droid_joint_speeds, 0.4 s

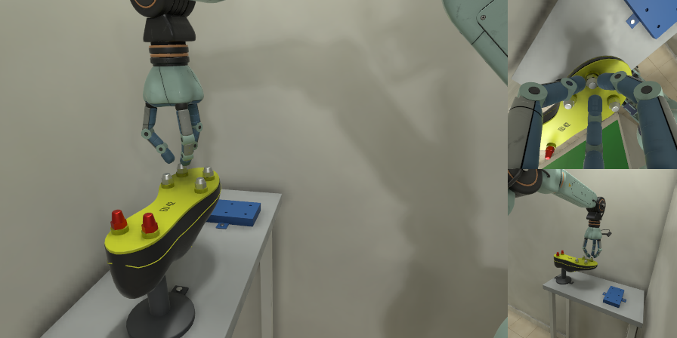R joints 23 25 67 4 78 154, 520 -206 196, 0 0 -100, -100 -4 0, 18, tips 0 -18 146, 17 5 146, -12 11 146. Torso joints 152. Base. Camera 349 329 368, 8 -94 -34, -100 -7 -3

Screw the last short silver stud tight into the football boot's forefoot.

[0.00, -0.01, -0.03, 0.00, 0.03, 0.00, 0.85, 0.000, -0.003, 0.002, -0.001, 0.011, 0.001, -0.008, -0.005, 0.001, 0.000, 0.000, 0.000, 0.000]
